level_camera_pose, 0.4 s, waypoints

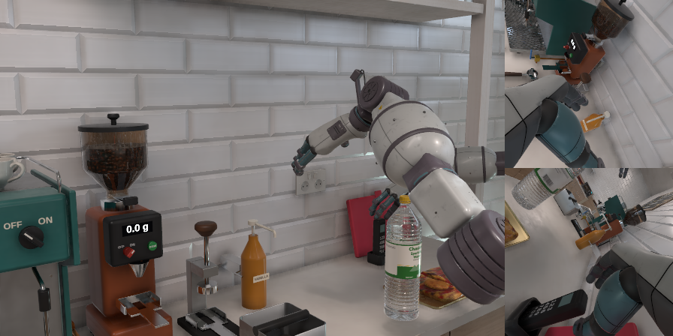R 491 477 1874, -49 86 15, -66 -25 -71, 70, tips 21 12 154, 30 103 155, 6 103 155. L 177 166 1298, -1 52 85, 89 -38 25, 119, tips 21 13 152, 30 -130 154, 6 -130 154. Camera 668, 0 15 99, 100 1 0
R623619719451586515434475429070t500500500i500500500m500500500 L544542574499552585589462525119t500500500i500500500m500500500

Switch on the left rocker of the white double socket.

R619609720446581524425467443071
